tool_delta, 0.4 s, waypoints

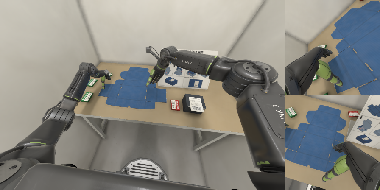R 41 419 473, -47 81 -36, 19 49 85, 96, tips 15 -12 123, 21 106 124, 4 106 125, -13 107 122, -28 104 102. L -287 511 571, 0 100 -3, -14 -3 -99, 96, tips 15 12 123, 21 -106 124, 4 -106 125, -13 -107 122, -28 -104 102. Base. Head 7 49. Camera 584, 0 75 66, 100 0 0

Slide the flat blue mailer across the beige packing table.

R431593512466466485500t500500500i500500500r500500500l500500500 L498480515496500500500 B500500500
